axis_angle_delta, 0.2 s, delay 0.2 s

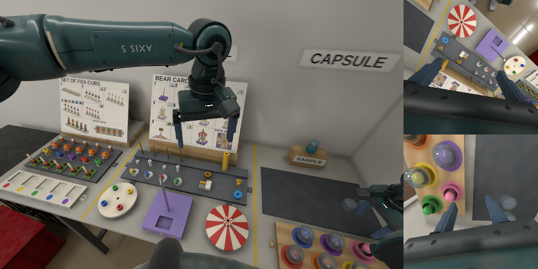R 237 -547 100, -1 0 -100, 99 -16 -1, 57. L 409 -76 361, 0 0 -100, 0 100 0, 110. Base. Head -10 40. Camera 113 -15 629, 75 -13 -64, -17 -98 0

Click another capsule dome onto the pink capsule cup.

right position: 6.6 -5.7 -1.4; rotation: 0.86 -0.51 -0.04 0.3
left position: 0.0 0.0 0.0
head: -0.1 0.0
